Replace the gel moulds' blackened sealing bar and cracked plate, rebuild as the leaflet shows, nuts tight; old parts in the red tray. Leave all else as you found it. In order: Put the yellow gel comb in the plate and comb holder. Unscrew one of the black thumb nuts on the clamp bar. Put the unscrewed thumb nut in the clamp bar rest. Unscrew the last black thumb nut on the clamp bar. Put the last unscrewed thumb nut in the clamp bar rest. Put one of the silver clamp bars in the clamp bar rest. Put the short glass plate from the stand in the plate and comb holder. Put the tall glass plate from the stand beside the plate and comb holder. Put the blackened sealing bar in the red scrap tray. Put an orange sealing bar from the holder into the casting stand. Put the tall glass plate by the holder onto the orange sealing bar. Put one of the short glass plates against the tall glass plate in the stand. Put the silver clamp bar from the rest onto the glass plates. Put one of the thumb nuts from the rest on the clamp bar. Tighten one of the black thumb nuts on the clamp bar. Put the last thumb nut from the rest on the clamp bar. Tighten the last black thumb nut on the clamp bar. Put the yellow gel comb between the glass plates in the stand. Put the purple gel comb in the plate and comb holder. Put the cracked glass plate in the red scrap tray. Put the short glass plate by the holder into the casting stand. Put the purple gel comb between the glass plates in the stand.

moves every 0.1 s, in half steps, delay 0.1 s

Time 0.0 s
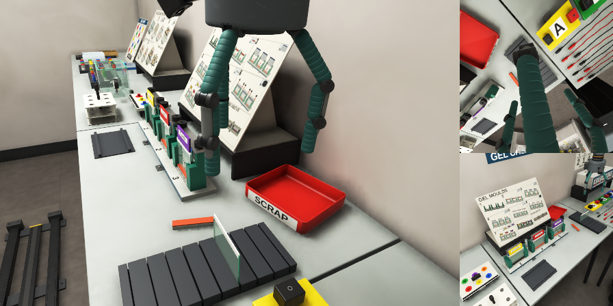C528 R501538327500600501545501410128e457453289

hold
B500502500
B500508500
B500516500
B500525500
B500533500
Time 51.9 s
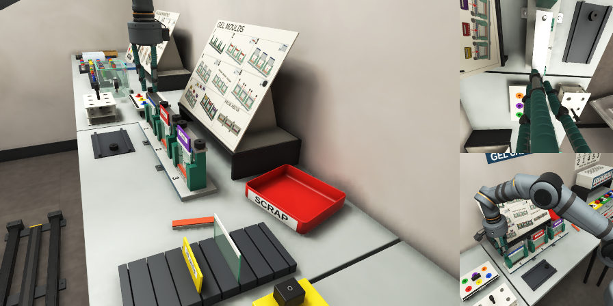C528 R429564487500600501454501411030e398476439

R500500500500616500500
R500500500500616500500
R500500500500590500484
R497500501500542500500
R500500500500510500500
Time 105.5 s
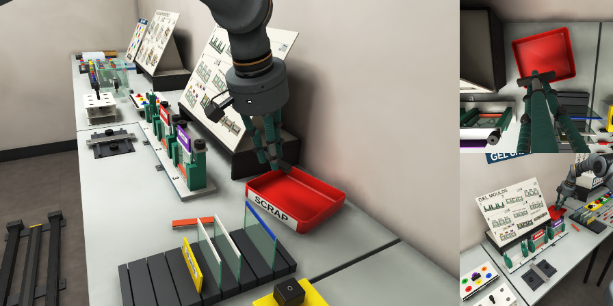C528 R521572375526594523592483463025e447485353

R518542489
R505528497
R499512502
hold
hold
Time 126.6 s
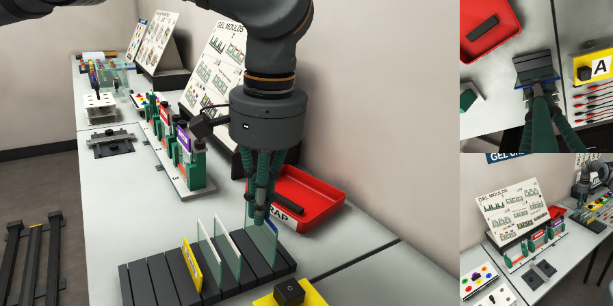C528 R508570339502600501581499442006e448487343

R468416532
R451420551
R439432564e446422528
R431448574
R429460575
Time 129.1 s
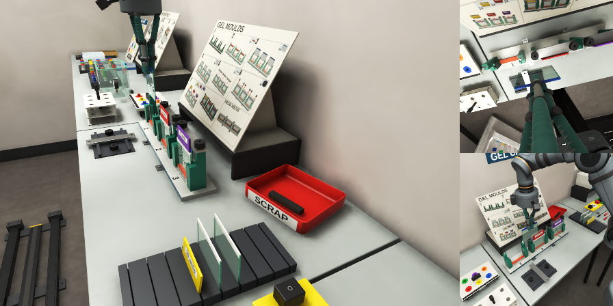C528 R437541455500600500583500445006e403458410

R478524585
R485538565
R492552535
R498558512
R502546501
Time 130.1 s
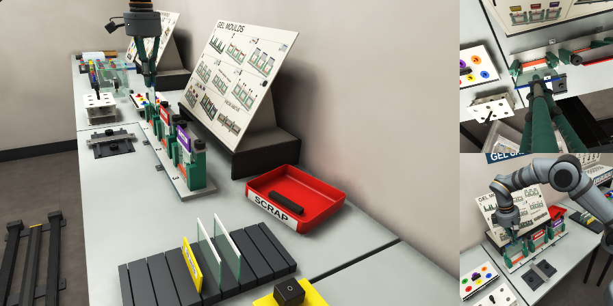C528 R433556472500600501583500445006e404467422

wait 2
R500504500
R500510500501500498500
R500514500
R498512499
R498512499
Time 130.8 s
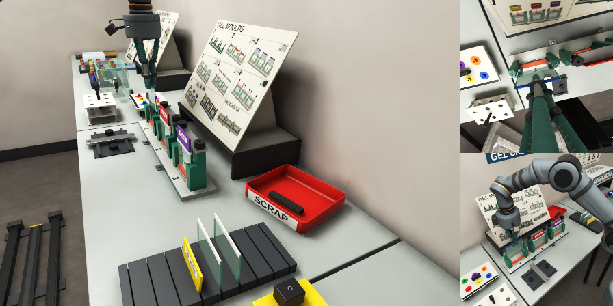C528 R432558472501600501583500445006e404467423

R498510499
R498510499
R498514499
R501522498
R500528500
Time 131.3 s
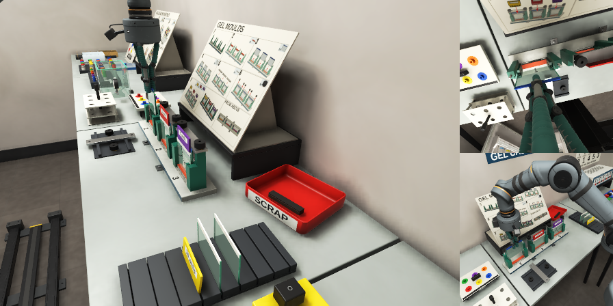C528 R432562472501600501583500445006e404468423

R500532500
R500534500
R500530500
R500522500
R500514500
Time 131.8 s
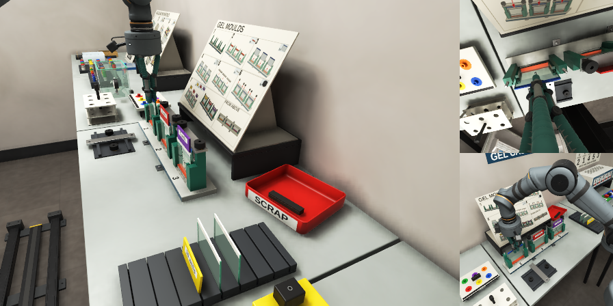C528 R432570472501600501583500445006e405471425

R500508500
R500504500
hold
hold
R500500500500500500516
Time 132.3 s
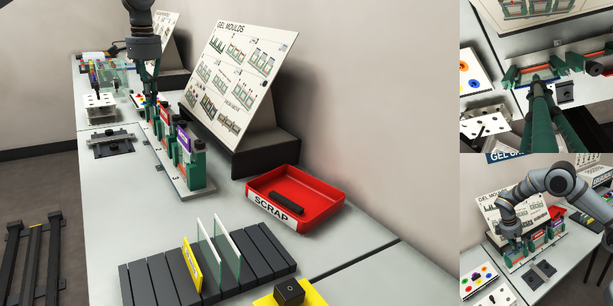C528 R432572472501600501583500445006e406472425

hold
hold
hold
R500498500
R500486500
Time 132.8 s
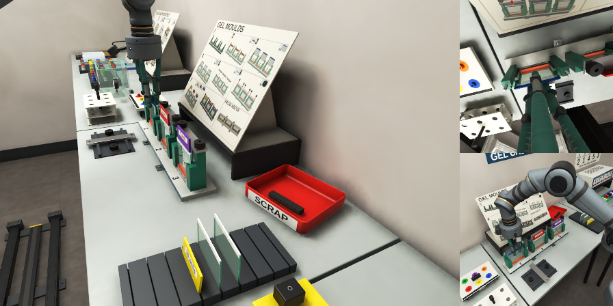C528 R432572472501600501583500445022e406472425

R500470500
R501450498
R503434492
R514424471501500498500
R525426445501500498540
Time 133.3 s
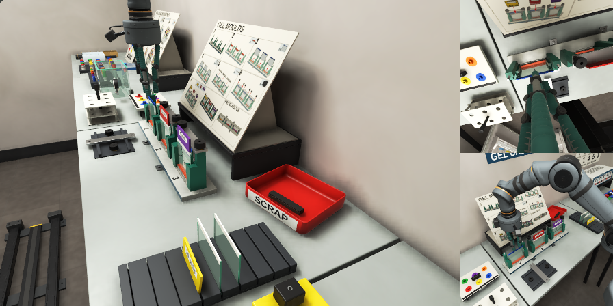C528 R433557469502600502583500445022e404465420

R535440421501500498540e509462429
R541458408499502497540e511466422
R543472403499502497540e511470423
R543482403501500498540
R544492401501500496540
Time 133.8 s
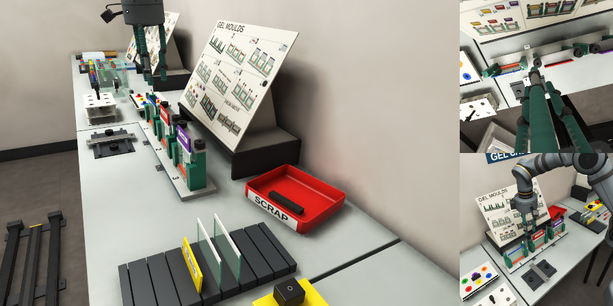C528 R444546446505600503583498444050e406456399

R546496399501502496540
R546498399501502498540
R546500399501500498540
R544500399499500496540
R544500399499502496540
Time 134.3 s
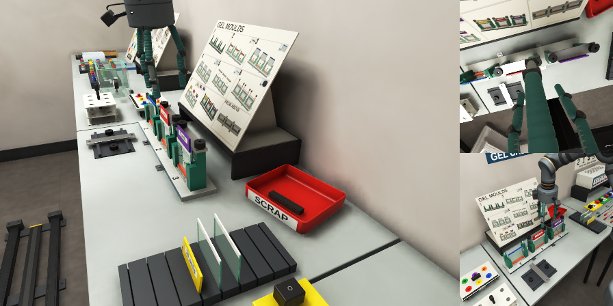C528 R457546418508600505582496444095e408451380

R545500397501502496500
R547500398
R544500399501500496500
R544502401
R544504401501502496500
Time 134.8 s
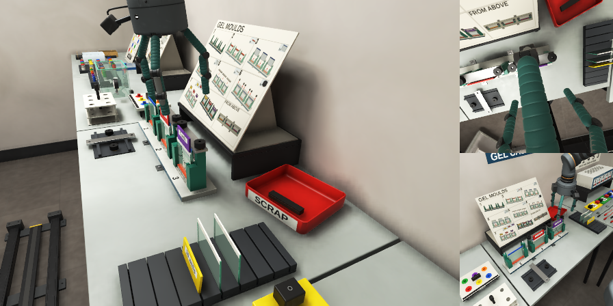C528 R470546388512599506582494443126e411450364

R546504399501502496500
R547508398501502496500
R546510399501502496500
R544516401501500496500
R545520403502500494500
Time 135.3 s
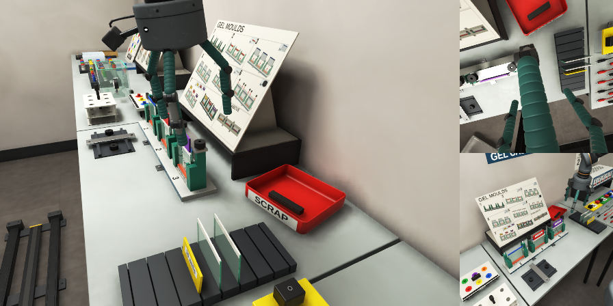C528 R481548363515599508581493442126e417453350

R545528403
R542538406501502496500
R540552412501502496500
R535564421500502494500
R527576439
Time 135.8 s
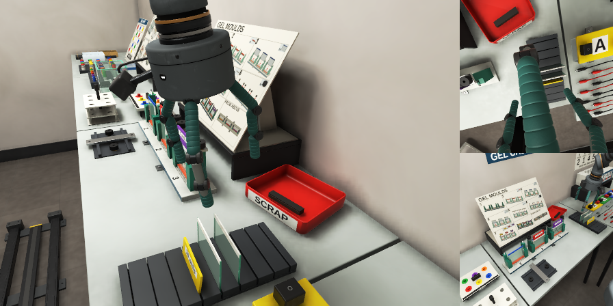C528 R493561339518598509581491441126e427461336

R520582460
R511576480501500498500
R504564495
R499544502
R499526504
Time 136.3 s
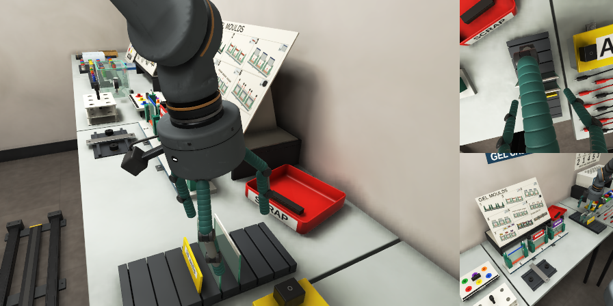C528 R495579333519598509580490441126e435471331

R499512502
hold
hold
R500500500500500500486
hold
hold
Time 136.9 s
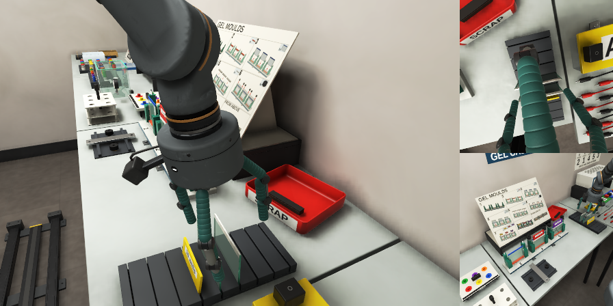C528 R495580333519598509580490441122e435471331

hold
hold
hold
R502498501500500500494
R502488501
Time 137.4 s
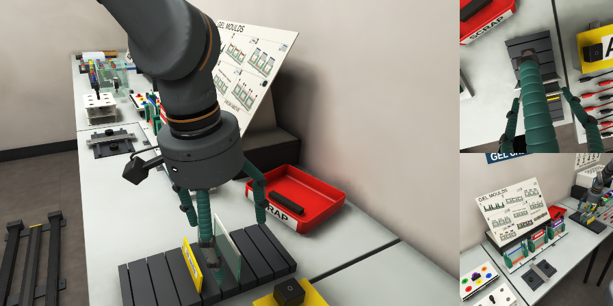C528 R495580333519598509580490441115e435471331

R500474500
R499458504
R495448509
R485434527
R471428549
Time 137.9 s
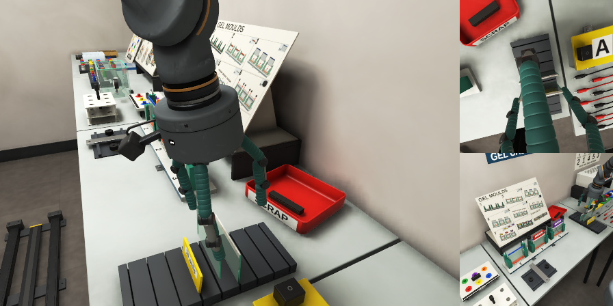C528 R494568336520598509580489441115e430465334

R460436571
R453452585
R450468593499498502500
R449478595
R449484597
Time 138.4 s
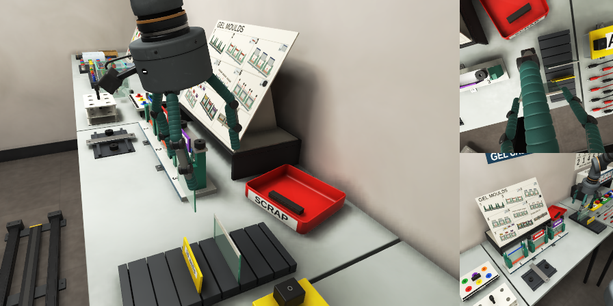C528 R482556358520598509580489442115e417453347

R449490597
R451494597
R453494598
R454494601502498501500e475492542
R454496601
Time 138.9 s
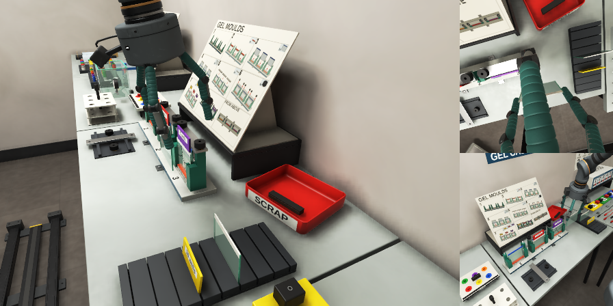C528 R468554385519598509581489442115e408449360

R456494599
R458494602
R460496602499498502500
R461496603
R464494602502498501500
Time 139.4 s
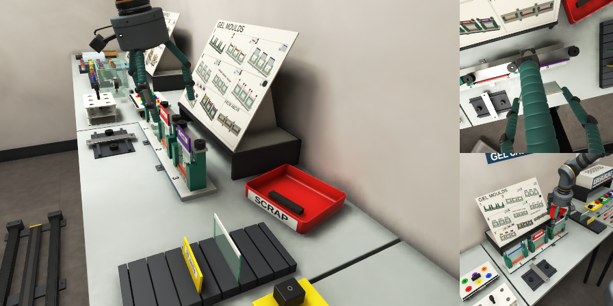C528 R457553412519598509581490443115e404448375

R463494604
R465494604
R467496605
R468496603
R470494604
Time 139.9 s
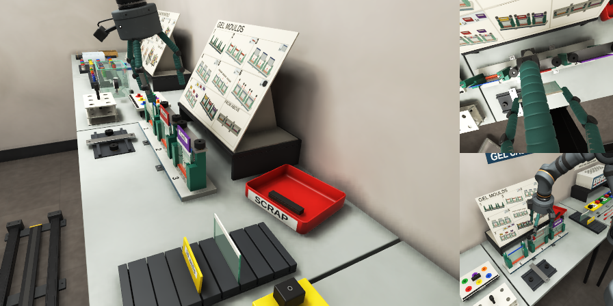C528 R447551440518598510582491443115e401451393

R471494606503498499500
R471496606
R472504602
R475512595500498500500
R482528574
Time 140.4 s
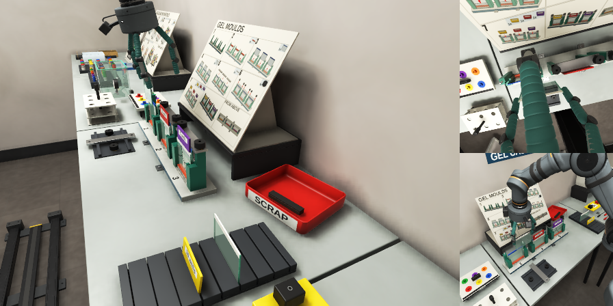C528 R438552470517598510583491444115e399458413

R488540549
R497536522
R500524506
R501512498
hold
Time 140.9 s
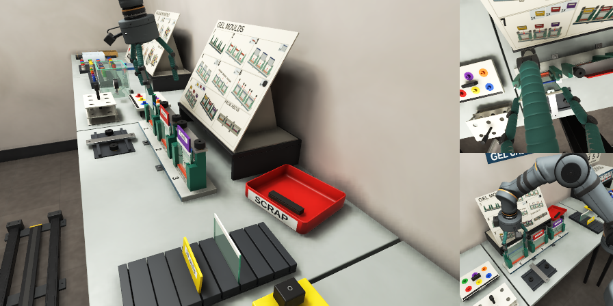C528 R437559475518598510583491444115e399462420

hold
R500504500501500498500
R500510500501500496500
R500512500
R500512500
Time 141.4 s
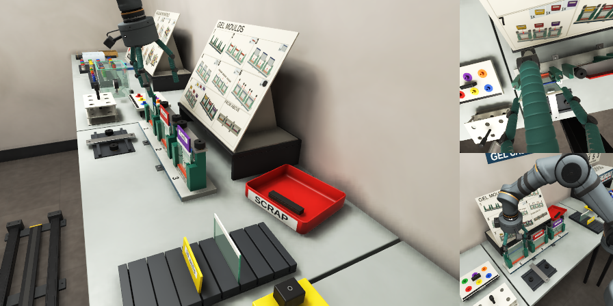C528 R437561475519597511582490444115e399462420

R500512500
R502510501
R502512501
R502514501
R500520500
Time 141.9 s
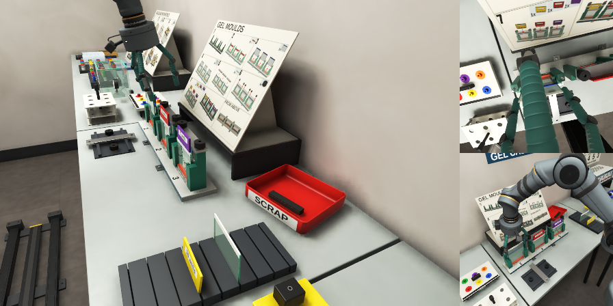C528 R438564475519597511582490444115e400464421

R500526500
R500532500
R502534501
R500530500
R500524500
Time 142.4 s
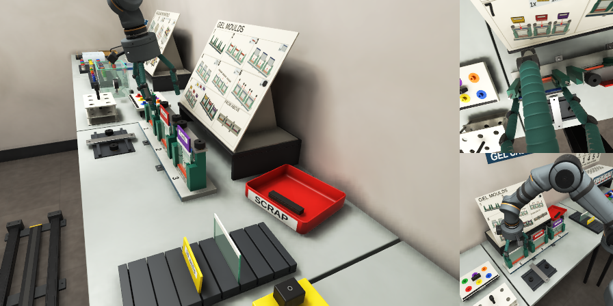C528 R438573475519597511582490444115e401467424

R500516500
R500508500
hold
hold
R501500498
hold
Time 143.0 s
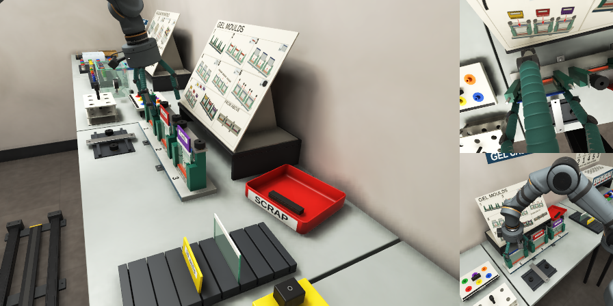C528 R438575475519597511582490444115e402468424

R500500500500500500510
R500500500500500500509
hold
hold
R500498500
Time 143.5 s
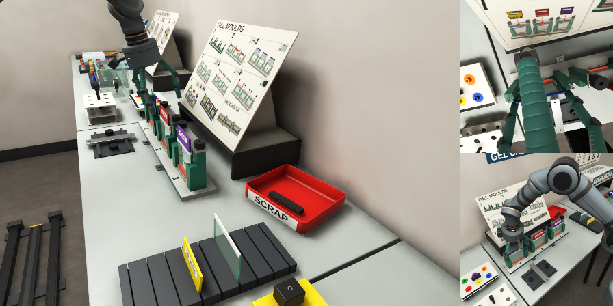C528 R438575475519597511582490444124e402468424

R498488499
R496474499
R494456498
R492444497
R488446492501508503500
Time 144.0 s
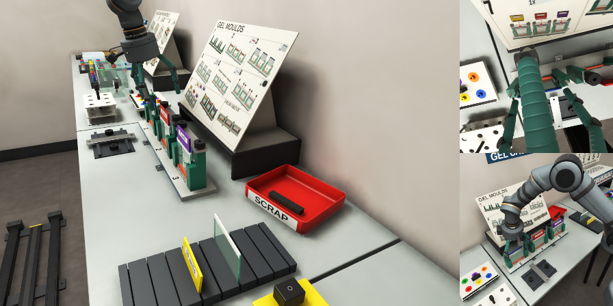C528 R437568475520597511582490444124e400464421

R480460485503518505500
R465482472504536508500
R449502462504554512460
R444516458506566515460
R448522460506570515460
